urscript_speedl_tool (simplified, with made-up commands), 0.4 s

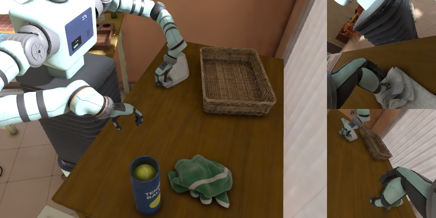R -114 564 499, 8 100 4, 92 -9 38, 44, tips 13 11 104, 18 68 105, 4 68 106. L -5 718 923, 12 99 8, 83 -14 55, 14, tips 13 -24 105, 18 -50 105, 4 -51 105. Base. Camera 1514, 0 70 71, 100 0 0

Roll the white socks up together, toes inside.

right: speedl(in_tool([0.000, 0.000, 0.000, 0.00, 0.00, 0.00]), a=5)
right: rq_move(113)
right: set_thumb([0.000, 0.000, 0.000])
right: set_index([0.000, 0.000, 0.000])
right: set_middle([0.000, 0.000, 0.000])
left: speedl(in_tool([0.000, 0.009, 0.002, 0.00, 0.00, 0.00]), a=5)
left: rq_move(254)
left: set_thumb([0.000, -0.014, 0.000])
left: set_index([0.000, 0.015, 0.001])
left: set_middle([0.000, 0.014, 0.001])
set_base([0.000, 0.000, 0.000])
